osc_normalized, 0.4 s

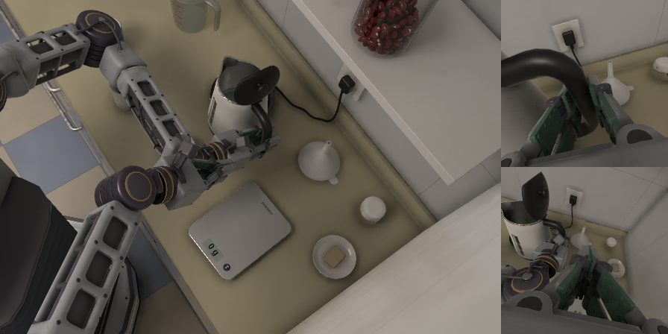R 538 221 356, 59 53 -61, 67 -74 1, 0. L 623 400 162, 70 61 -37, 67 -74 5, 22. Camera 578 -137 1299, 1 37 -93, 98 18 8

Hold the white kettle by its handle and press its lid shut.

[0.016, 0.107, -0.142, -0.099, 0.083, 0.270, 1.00, -0.035, -0.446, -0.080, 0.004, 0.004, -0.093, 1.00]
